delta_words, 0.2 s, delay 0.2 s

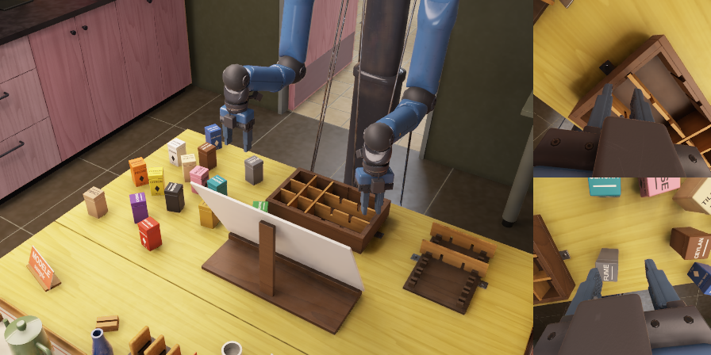R -89 925 1421, -1 100 0, -84 0 54, 62. L 291 983 1177, 1 99 -11, -100 0 -10, 28. Base. Camera 1074, 0 60 80, 100 0 0

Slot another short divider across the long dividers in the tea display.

R right 0 L right 62 down 1 near 41 tipaway 2 ccw 17 B500500500
